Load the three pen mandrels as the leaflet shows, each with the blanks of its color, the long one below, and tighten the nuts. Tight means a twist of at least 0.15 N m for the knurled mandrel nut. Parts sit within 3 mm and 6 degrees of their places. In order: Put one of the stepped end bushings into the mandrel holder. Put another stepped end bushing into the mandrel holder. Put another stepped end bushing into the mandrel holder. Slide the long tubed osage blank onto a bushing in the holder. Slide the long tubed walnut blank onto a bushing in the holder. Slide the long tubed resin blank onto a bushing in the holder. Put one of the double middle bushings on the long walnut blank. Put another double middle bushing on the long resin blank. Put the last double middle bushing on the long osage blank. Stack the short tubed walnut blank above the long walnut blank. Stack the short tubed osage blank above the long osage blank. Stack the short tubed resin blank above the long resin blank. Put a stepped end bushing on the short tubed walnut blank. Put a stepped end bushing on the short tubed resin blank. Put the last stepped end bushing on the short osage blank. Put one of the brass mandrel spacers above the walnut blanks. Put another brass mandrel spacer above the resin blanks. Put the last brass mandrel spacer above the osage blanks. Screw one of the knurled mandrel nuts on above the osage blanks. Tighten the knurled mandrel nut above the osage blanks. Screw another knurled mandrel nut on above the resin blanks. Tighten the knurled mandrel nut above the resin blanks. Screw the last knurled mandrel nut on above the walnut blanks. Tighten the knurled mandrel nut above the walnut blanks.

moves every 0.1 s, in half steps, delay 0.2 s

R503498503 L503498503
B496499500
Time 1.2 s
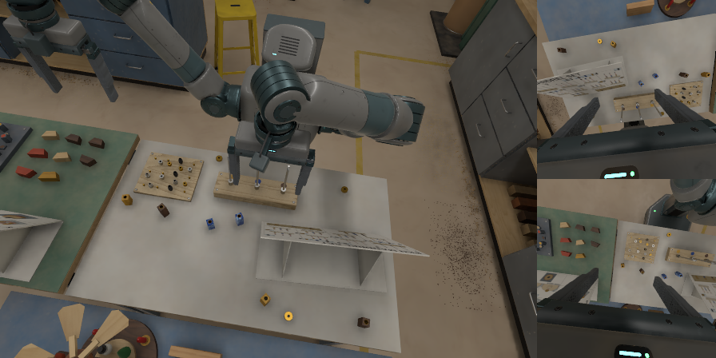C559 R402626381500600500599500485128e408600456 L512639330500600500401500515128e581611359

B485495500
B469490500
B455485500
B446482500
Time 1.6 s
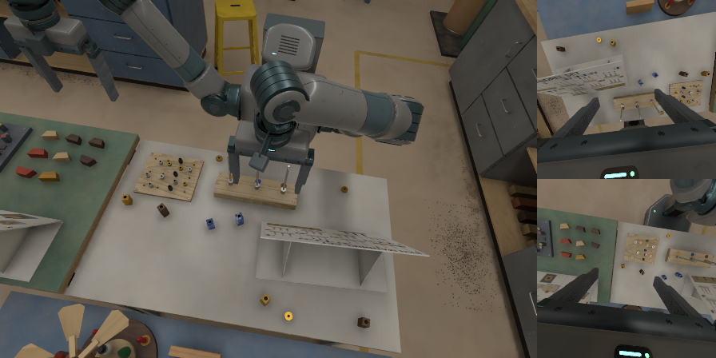C559 R401626388500600501599500485128e407600462 L510639337500600501401500515128e580611365

B443481500
B446482500
B454484500
B465488500
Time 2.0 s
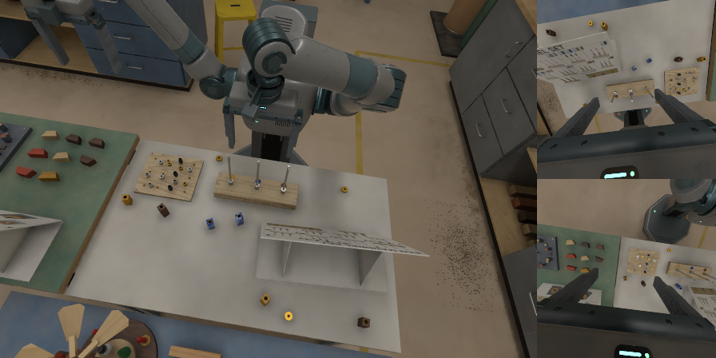C559 R396626414500600499599500485128e403600485 L506638363500600500401500515128e576611388

B480493500
hold
hold
hold
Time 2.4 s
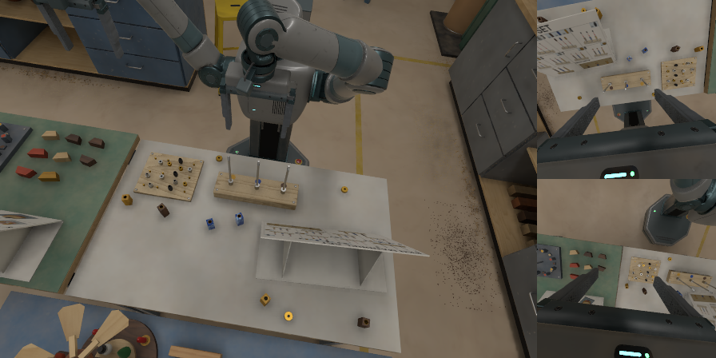C559 R395626421500600500599500485128e402600494 L505638370500600500401500515128e574611398

hold
hold
hold
hold
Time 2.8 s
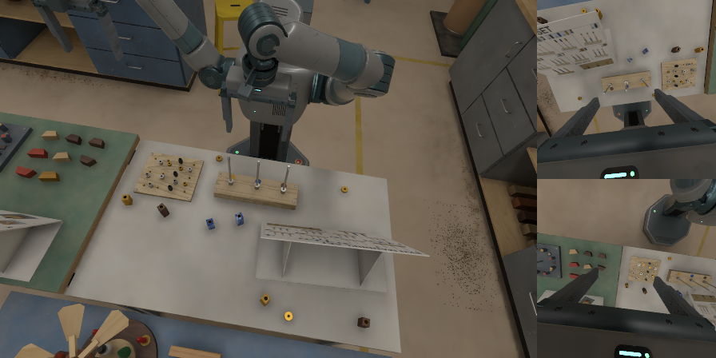C559 R395626420500600500599500485128e401600495 L505638369500600500401500515128e574611398

hold
R503498500 L529510496e528494505
L554518495e560484514
L593532490e600476526
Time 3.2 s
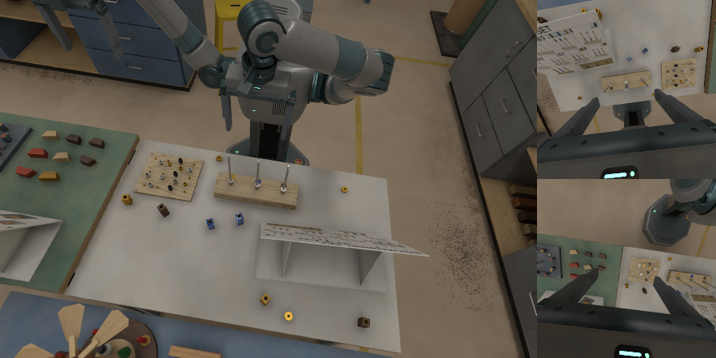C559 R395626420500600500599500485128e401600495 L505639369500600500401500515128e574611398

L618544486e622482526
L636552481e635502517
L642554479e637520504
L642556479e633534497
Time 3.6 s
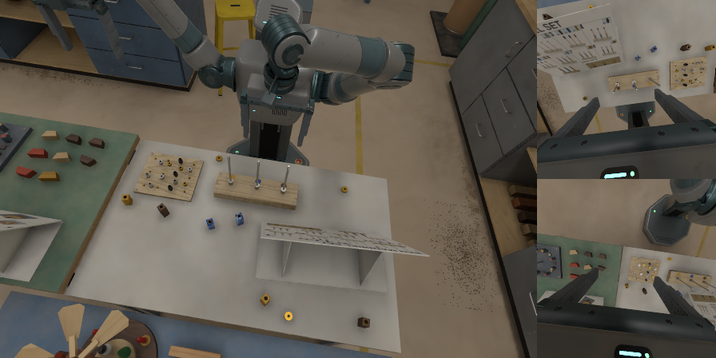C559 R395626421500600500599500485128e401600495 L521645367500600500401500515128e592608402

L642554479e629542498
L640556480e625548502
L640556480e620552506
L640556480e616554510
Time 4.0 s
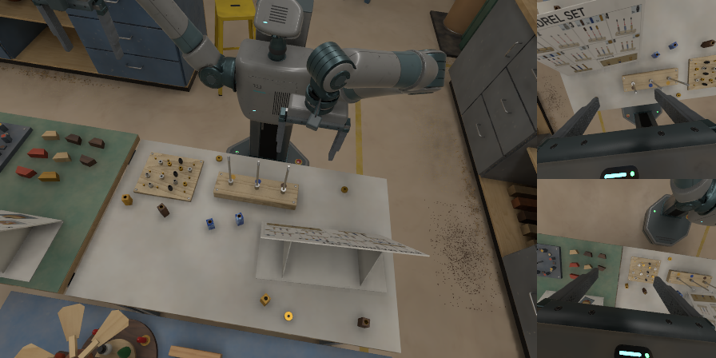C559 R395626420500600500599500485128e401600495 L546655363500600500401500515128e614614402

L642554479e611558514
L637552480e602558516
L630550481e594558518
L607542485e574548517
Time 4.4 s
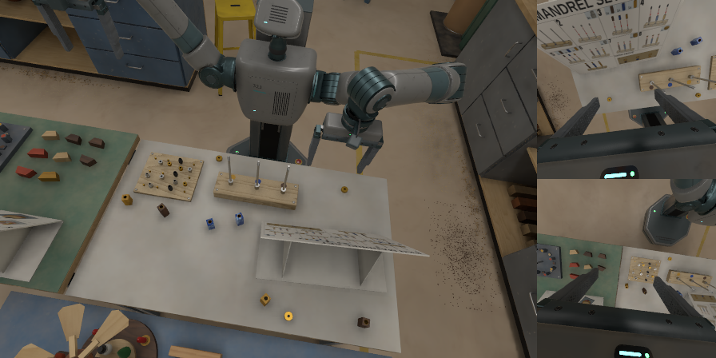C559 R395626420500600500599500485128e401600495 L568664359500600500401500515128e632623405

L581532489
L549518494
hold
L508502501
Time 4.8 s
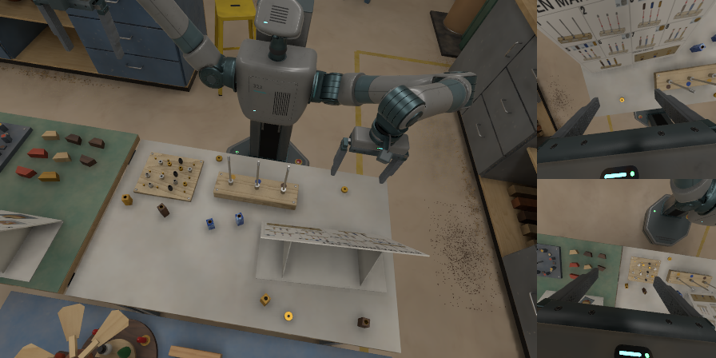C559 R395626420500600500599500485128e401600495 L580669357500600500401499515128e643629407

hold
hold
hold
hold
hold
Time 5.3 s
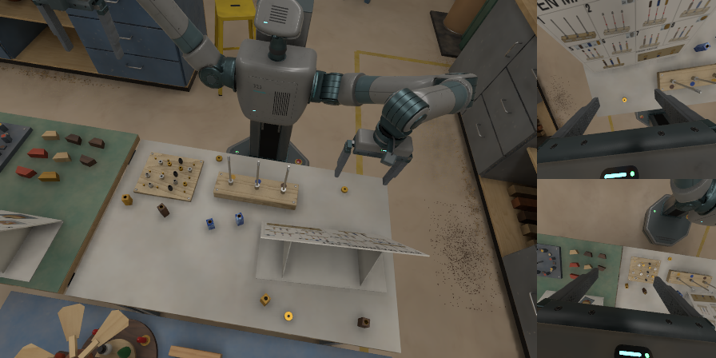C559 R395626420500600500599500485128e401600495 L581669357500600500401500515128e643630407

L501496504
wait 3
R500498506500502500500 L500498503
R497500508499504499500
R491500514496508498500
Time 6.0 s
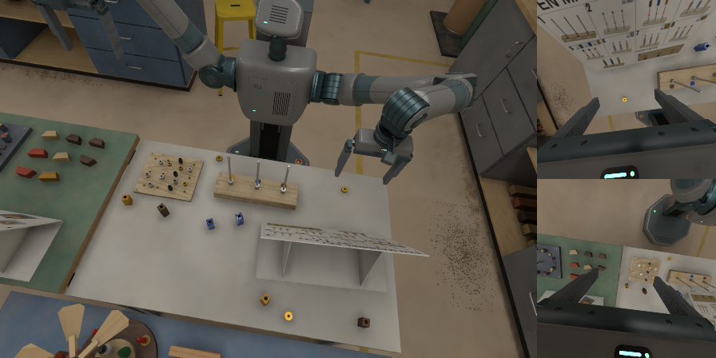C559 R395626421500600500599500485128e401600495 L581669357500600500401500515128e643630408

R486502518496512498500
R480504523495518497500
R477506528495522497500
R473508532492526494500
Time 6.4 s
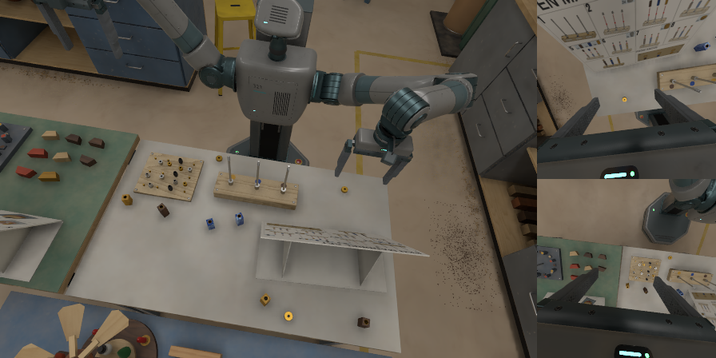C559 R393627423501600498598499479128e400601497 L581669357500600500401500515128e643630408

R468512536492528494500
R465514539492532491500
R463518543491536490500
R462522544489540488500
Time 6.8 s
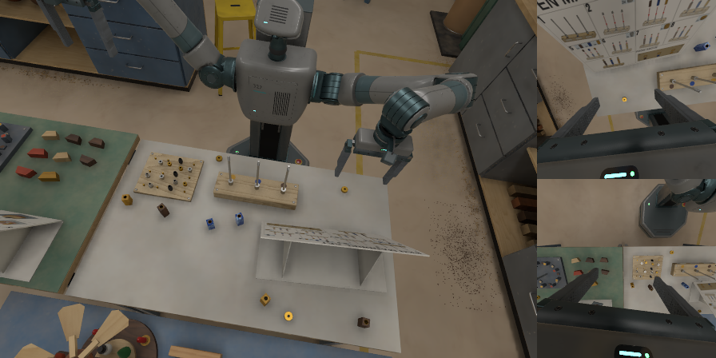C559 R388628428504600493593494465128e397605504 L581669357500600500401500515128e643630408

R460528546490542485500e463548557
R460534546490544485500e460554557
R460538546490546482500e457560557
R461544543490548480500e458564558
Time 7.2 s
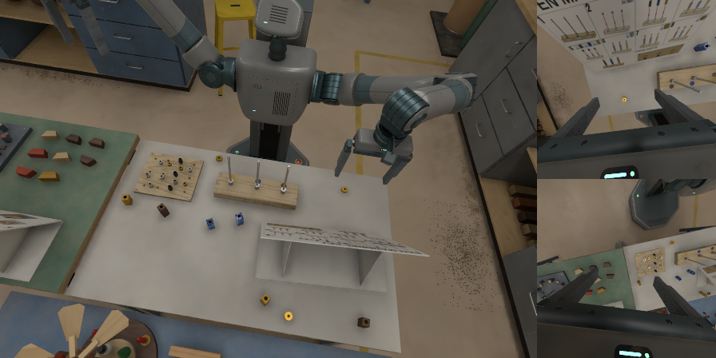C559 R383632434508599487584486448128e391612514 L581669357500600500401500515128e643630408

R464548540491548478500e458568556
R467554535492548475500e459574553
R470558529495548473500e457580548
R476562524495550470500e456586544
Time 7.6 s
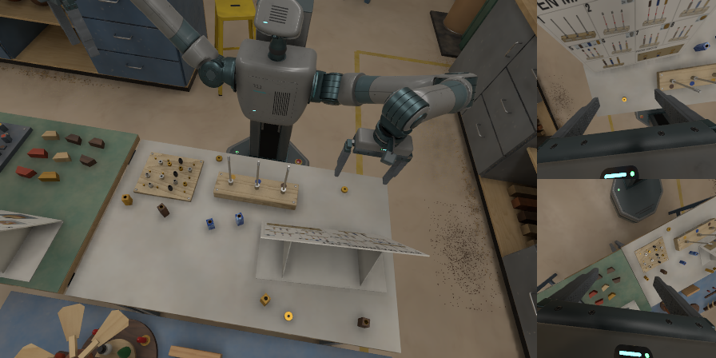C559 R376639440515597479566474429128e385623523 L581669357500600500401500515128e643630408

R479566516496548469500e454590538
R487568509496548466500e454594533
R493568498498546464500e455598524
R502568490499544463500e455600513
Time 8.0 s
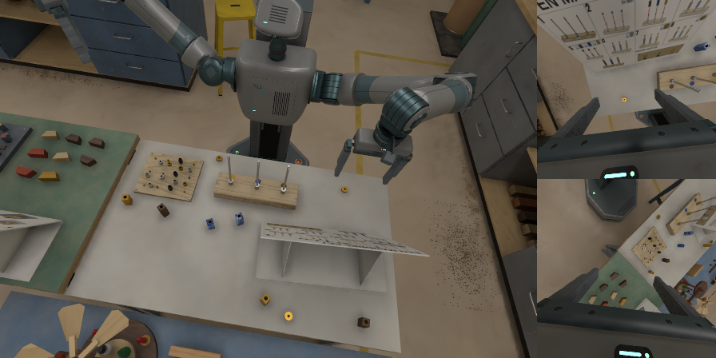C559 R372649443524593470539463416128e377637530 L581669357500600500401500515128e643630407

R508566482502542463500e456602504
R516564473505540463500e456598493
R520564466508538464500e457598485
R525566459512540465500e458594473
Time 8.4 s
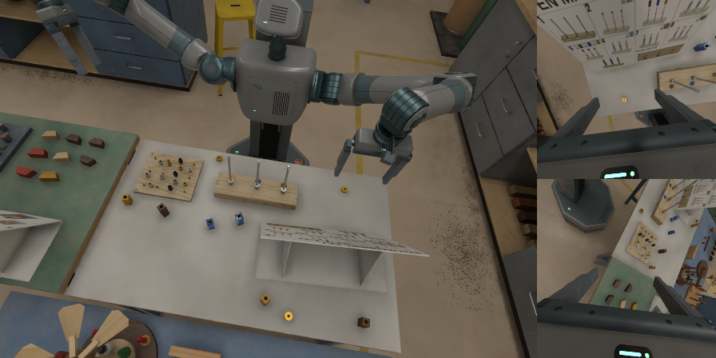C559 R372661442534586463509458410128e370653532 L581669357500600500401500515128e643630407

R524570455516542467500e460590464
R524572449522544470500e462584454
R524574446527544473500e464578444
R526572442530546476500e466574437
